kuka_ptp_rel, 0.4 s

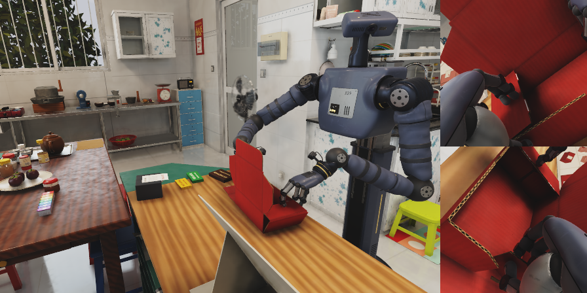R joints 44 39 -63 95 72 -52 -43, 513 -94 776, 18 -1 -98, 14 99 1, 0, tips 22 38 107, 19 52 109, 6 46 61, -10 43 56, -22 42 50. L joints -7 14 -25 128 -10 -64 23, 452 109 819, 30 -5 -95, -94 14 -31, 58, tips 14 -12 125, 24 -85 126, 6 -85 125, -10 -41 62, -22 -39 56. Torso joints 679. Base. Camera 1054 768 1299, -42 -86 -29, -89 45 -3

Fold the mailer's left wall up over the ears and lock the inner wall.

R: PTP_REL {A1 0.08, A2 -0.20, A3 0.00, A4 -0.42, A5 0.19, A6 -0.06, A7 -0.24}
L: PTP_REL {A1 -0.88, A2 0.09, A3 0.00, A4 -2.25, A5 -0.64, A6 3.15, A7 0.62}
L: GRIP(40.0)
L: SET_thumb({thumb_x 0.0, thumb_y -8.1, thumb_z -1.2})
L: SET_index({index_x -1.0, index_y 7.1, index_z -0.7})
L: SET_middle({middle_x 0.0, middle_y 7.0, middle_z -0.3})
L: SET_ring({ring_x 0.1, ring_y -0.4, ring_z -2.3})
L: SET_little({little_x 0.5, little_y -0.9, little_z -2.2})
